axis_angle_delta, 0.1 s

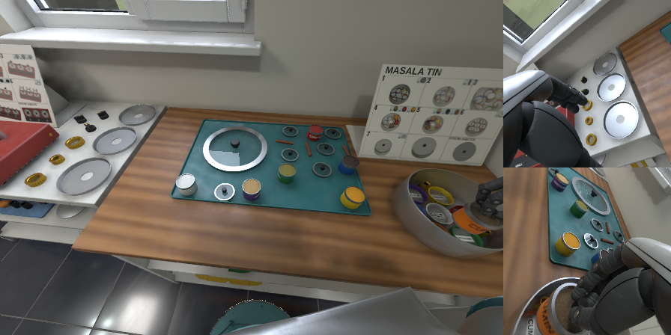R 233 -526 158, 2 3 -100, 78 62 4, 6, tips 15 35 124, 23 55 125, 6 57 124. L 387 415 398, 0 0 -100, -100 0 0, 96, tips 15 12 123, 21 -106 124, 4 -106 125. Base. Head -11 50. Camera 169 -15 494, 62 -13 -77, -20 -98 0

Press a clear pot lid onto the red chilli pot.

right position: 0.0 0.0 -0.5; rotation: -0.64 -0.21 -0.73 0.3; gripper: 0.0; thumb: 0.2 1.2 -0.3; index: -0.1 -0.5 -0.2; middle: 0.0 -0.5 -0.2
left position: 0.0 0.0 0.0
base: 0.0 0.0 0.0
